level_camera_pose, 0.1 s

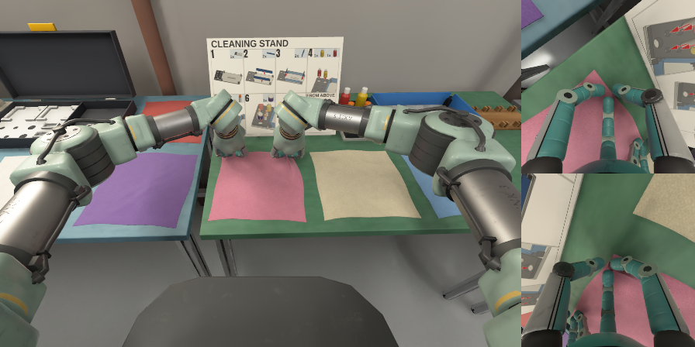R 79 516 550, 1 91 42, -2 42 -91, 12, tips 0 -15 145, 11 6 145, -12 6 145. L -85 516 555, 1 90 43, 3 -43 90, 12, tips 0 15 145, 12 -7 145, -12 -7 145. Base. Head 0 48. Camera 533, 0 75 66, 100 0 0
R520629387501591542498542409012t500500500i500500500m500500500 L479629389501590543503457590012t500500500i500500500m500500500 B500500500 E500500

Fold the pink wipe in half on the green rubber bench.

R520629387501591542498542409019t500498501i504502502m497502502 L479629389501590543503457590018t500502501i503499502m497498502
